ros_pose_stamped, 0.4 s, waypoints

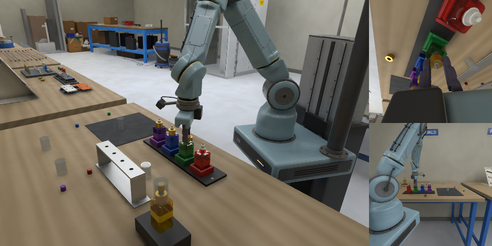R 448 116 97, 0 -1 -100, 44 90 -1, 22. Base. Camera 637 818 448, -23 -89 -40, -97 24 2
pose: {position: {x: 0.4480, y: 0.1158, z: 0.0972}, orientation: {x: 0.227, y: 0.974, z: -0.004, w: 0.002}}
gripper: {position: 0.0219}
base: {forward: 0.0000, left: 0.0000, turn_left: 0.000}

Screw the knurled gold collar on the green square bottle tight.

pose: {position: {x: 0.4420, y: 0.1232, z: 0.0960}, orientation: {x: 0.601, y: 0.799, z: -0.003, w: 0.002}}
gripper: {position: 0.0124}
base: {forward: 0.0000, left: 0.0001, turn_left: 0.000}
